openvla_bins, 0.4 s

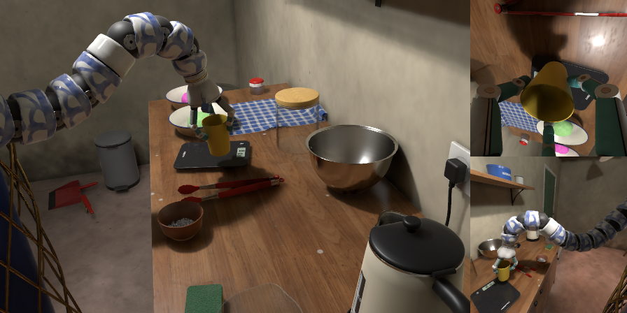R -52 -81 1158, 29 76 59, -90 0 44, 65, tips 0 -40 146, 35 20 146, -36 21 146. Camera 594, -8 -88 -46

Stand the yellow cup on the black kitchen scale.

106 115 168 126 115 122 90 128 128 128 128 128 128 128 128 128
